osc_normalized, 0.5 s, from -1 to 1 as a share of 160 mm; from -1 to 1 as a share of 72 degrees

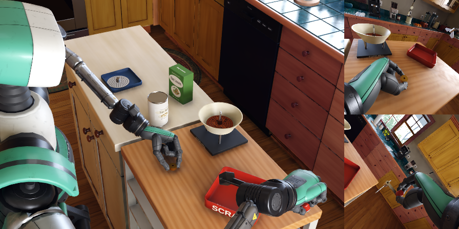R 594 -252 197, 44 0 -90, 78 50 38, 10, tips 15 32 124, 23 58 126, 6 56 125, -10 43 56, -22 41 51. L 407 124 18, 5 -77 -63, -100 -7 0, 8, tips 16 -31 124, 16 -62 125, 7 -45 63, -10 -43 56, -22 -42 51. Base. Camera 136 -771 922, 23 76 -61, 96 -29 0

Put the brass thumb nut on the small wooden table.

[0.000, 0.000, 0.000, 0.000, 0.000, 0.000, 1.00, 0.000, 0.000, 0.000, 0.000, 0.000, 0.000, 0.000, 0.000, 0.000, 0.000, 0.000, 0.000, 0.000, 0.000, 0.000, -0.002, 0.002, -0.034, 0.000, 0.000, 0.000, 1.00, 0.000, 0.000, 0.000, 0.000, 0.000, 0.000, 0.000, 0.000, 0.000, 0.000, 0.000, 0.000, 0.000, 0.000, 0.000, 0.000, 0.000, 0.000]
